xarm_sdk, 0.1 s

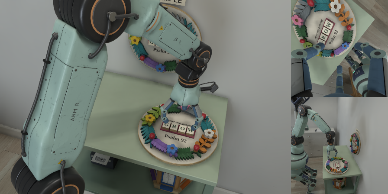R 360 -225 161, 0 0 -100, -100 1 0, 87, tips 0 -52 147, 45 26 147, -45 26 147. Base. Camera -280 -272 812, 72 19 -67, 29 -96 4
arm.set_servo_cartesian([360.3, -225.3, 161.2, -179.8, -0.1, -90.6])
arm.set_gripper_position(521)
arm.move_thumb(0.0, -51.6, 146.7)
arm.move_index(44.5, 25.8, 146.7)
arm.move_middle(-44.5, 26.0, 146.8)
base.move(0.0, 0.0, 0.0)

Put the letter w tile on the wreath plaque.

arm.set_servo_cartesian([353.8, -220.6, 171.2, -180.0, 0.0, -90.7])
arm.set_gripper_position(523)
arm.move_thumb(0.0, -52.1, 147.1)
arm.move_index(44.9, 26.0, 146.7)
arm.move_middle(-44.8, 26.3, 146.8)
base.move(-0.1, 0.1, 0.0)
